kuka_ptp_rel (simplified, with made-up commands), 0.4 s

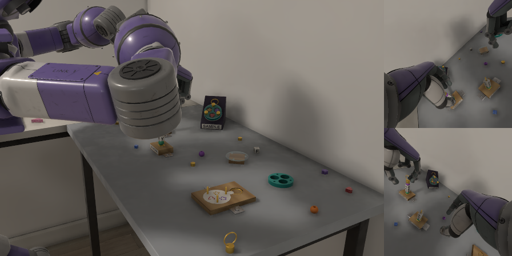R joints 123 55 -73 131 69 -81 68, 476 -111 951, -1 12 -99, 98 17 1, 21, tips 15 21 124, 15 72 126, 7 43 73, -10 40 65. L joints 125 43 -77 124 65 -87 66, 501 74 944, -1 0 -100, -98 22 1, 31, tips 15 -24 124, 24 -70 125, 7 -70 126, -10 -40 66. Torso joints 303. Base. Camera 98 -922 1214, 45 83 -34, 88 -47 0

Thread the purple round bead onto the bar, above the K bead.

R: PTP_REL {A1 -0.01, A2 15.48, A3 4.87, A4 -1.79, A5 11.46, A6 4.05, A7 -22.21}
L: PTP_REL {A1 -2.07, A2 -17.95, A3 -4.11, A4 -12.41, A5 -8.07, A6 -3.84, A7 9.62}
L: GRIP(30.9)
